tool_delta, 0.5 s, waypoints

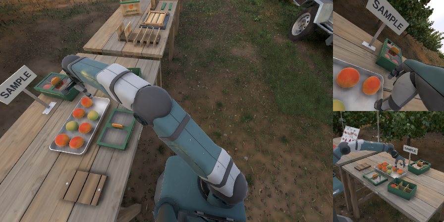R -426 498 425, 1 100 0, -83 1 55, 42, tips 15 8 124, 15 86 125, 6 44 74. Base. Camera 594, 0 84 54, 100 0 0

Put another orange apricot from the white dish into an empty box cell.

R520514522499501499501t500500500i500500500m500500499
